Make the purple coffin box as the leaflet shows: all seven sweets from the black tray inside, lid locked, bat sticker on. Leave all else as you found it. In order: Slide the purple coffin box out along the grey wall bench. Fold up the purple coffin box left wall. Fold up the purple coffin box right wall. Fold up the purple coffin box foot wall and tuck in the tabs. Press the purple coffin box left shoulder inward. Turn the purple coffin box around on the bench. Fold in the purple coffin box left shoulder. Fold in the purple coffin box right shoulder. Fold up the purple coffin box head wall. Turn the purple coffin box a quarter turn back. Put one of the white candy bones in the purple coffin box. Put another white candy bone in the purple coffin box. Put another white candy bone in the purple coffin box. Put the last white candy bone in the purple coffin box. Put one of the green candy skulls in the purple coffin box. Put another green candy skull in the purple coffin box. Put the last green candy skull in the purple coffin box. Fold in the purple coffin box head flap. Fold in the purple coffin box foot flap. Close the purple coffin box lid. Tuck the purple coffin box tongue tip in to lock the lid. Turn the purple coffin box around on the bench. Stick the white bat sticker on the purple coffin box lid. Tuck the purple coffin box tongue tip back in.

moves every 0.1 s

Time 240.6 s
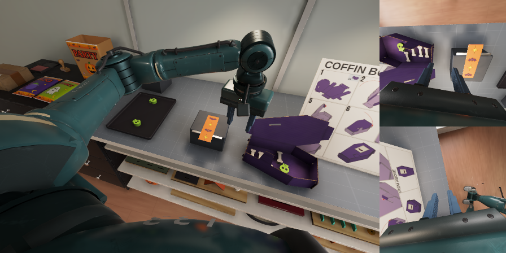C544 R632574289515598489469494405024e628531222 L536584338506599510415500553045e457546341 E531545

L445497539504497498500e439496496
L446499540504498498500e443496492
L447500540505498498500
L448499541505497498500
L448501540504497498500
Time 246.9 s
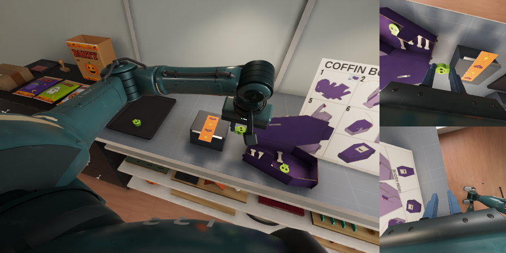C544 R632574289515598489469494405024e628532222 L541591339511593534406499534032e460551340 E531545

L562515495500499499500e558504489
L556522497e550508486
L546527498
L528519499
hold
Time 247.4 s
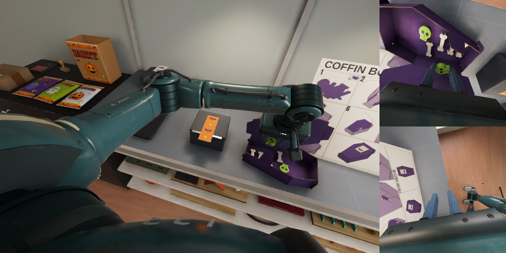C544 R632574289515598488469494405024e628531222 L564601338511593534406500533032e484555334 E531545

L500501502
hold
hold
hold
L500506501500499500500
L500515502
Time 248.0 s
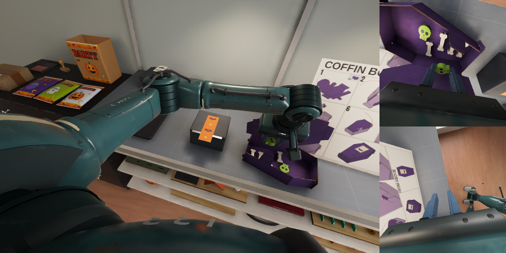C544 R632574289515598489469494405024e628531222 L564602338512593534405500533032e484555334 E531545

L500525502500499500500
L500530501
L500525499
L500515499500500500510
L500506500
